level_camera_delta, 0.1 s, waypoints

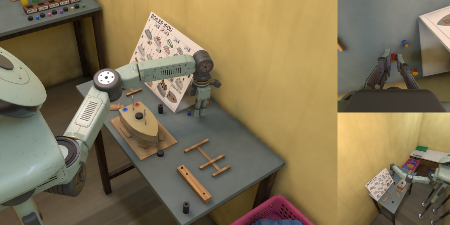R 130 982 1110, 0 100 1, -29 -1 96, 13. Base. Camera 1023, 0 67 75, 100 0 0

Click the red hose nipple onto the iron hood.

R434464479500481501496 B500499500
